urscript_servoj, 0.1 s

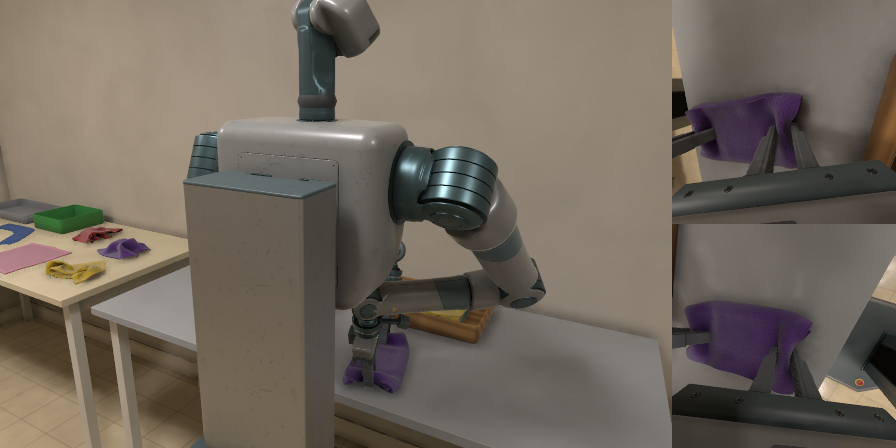R joints 53 13 -117 125 -156 93 21, 318 1 819, 30 7 -95, -93 -19 -30, 25. L joints 68 17 -106 81 -89 70 -15, 507 41 819, -31 -6 -95, 93 18 -32, 26. Torso joints 860. Base. Camera -666 -417 1532, 85 45 -28, 47 -88 1
servoj([0.9287, 0.2313, -2.0372, 2.1885, -2.7203, 1.6237, 0.3651]) # right
rq_move(204) # right
servoj([1.1924, 0.2974, -1.8428, 1.4179, -1.5612, 1.2161, -0.2629]) # left
rq_move(204) # left
set_torso([0.860])
set_base([0.000, 0.000, 0.0000])

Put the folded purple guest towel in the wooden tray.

servoj([0.9314, 0.2316, -2.0377, 2.1810, -2.7314, 1.6198, 0.3634]) # right
rq_move(206) # right
servoj([1.1902, 0.2964, -1.8411, 1.4153, -1.5503, 1.2226, -0.2648]) # left
rq_move(205) # left
